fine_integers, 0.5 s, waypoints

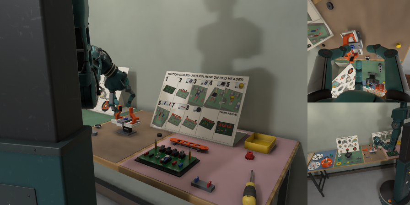R 468 32 151, 34 3 -94, -33 94 -8, 46, tips 0 -31 152, 27 16 152, -27 16 152. Base. Camera -491 -348 414, 94 23 -24, 23 -97 -2
46802,3223,15109,-4825,27556,-361,4599,0,-3123,15220,2705,1562,15205,-2722,1571,15224,0,0,0

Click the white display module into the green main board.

46803,3232,15110,-4708,27584,-388,4570,0,-3156,15217,2723,1553,15200,-2711,1604,15218,3852,476,2548
